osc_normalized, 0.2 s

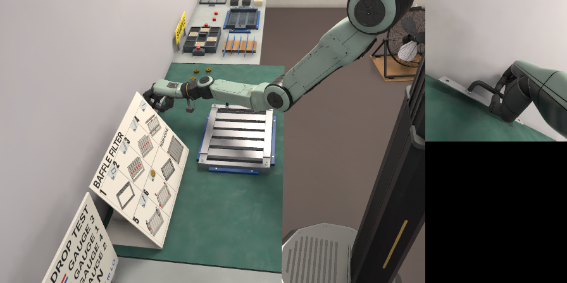R 824 -200 55, 62 1 -79, 79 1 62, 0, tips 22 40 128, 25 66 130, 8 52 79, -13 50 71. Base. Camera 197 909 976, 24 -70 -67, -96 -27 -6

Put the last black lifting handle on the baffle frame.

[-0.011, 0.009, 0.189, -0.008, -0.008, 0.013, 1.00, 0.000, 0.000, 0.000, 0.000, 0.000, 0.000, 0.000, 0.000, -0.009, 0.000, 0.005, -0.013, 0.000, 0.000, 0.000]
